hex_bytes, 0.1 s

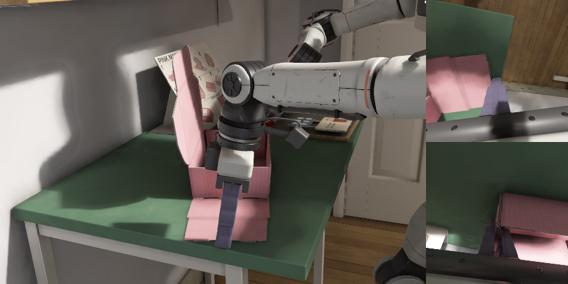R 40 370 1010, -61 79 6, -10 0 -99, 9. L -1 387 624, -17 98 2, -10 0 -100, 0. Camera 1200, -2 33 94, 100 5 0

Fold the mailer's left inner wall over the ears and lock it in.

8007FF800800800800FFF7FC7DC7FA800800800FF6
